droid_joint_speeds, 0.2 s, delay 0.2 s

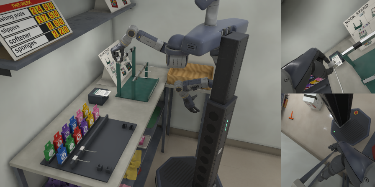R joints -18 -16 -14 90 -15 -109 -73, 147 -229 -22, -10 -90 -43, -49 42 -76, 96, tips 15 -12 123, 21 106 124, 4 106 125, -13 107 122, -28 104 102. L joints -51 76 65 93 -70 -80 -10, 562 181 331, -3 0 -100, -90 -42 3, 5, tips 17 -32 125, 16 -60 126, 6 -45 63, -10 -43 56, -22 -42 51. Torso joints 672. Base. Camera -536 1167 944, 58 -64 -51, -74 -68 1

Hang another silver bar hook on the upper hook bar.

[0.00, 0.00, 0.00, 0.00, 0.00, 0.00, 0.00, 0.00, 0.000, 0.000, 0.000, 0.000, 0.000, 0.000, 0.000, 0.000, 0.000, 0.000, 0.000, 0.000, 0.000, 0.000, 0.000, 0.12, 0.07, -0.14, -0.82, -0.12, 0.09, 0.70, 1.00, 0.000, 0.000, 0.000, 0.000, 0.000, 0.000, 0.000, 0.000, 0.000, 0.000, 0.000, 0.000, 0.000, 0.000, 0.000, 0.000, 0.000, 0.000, 0.00]
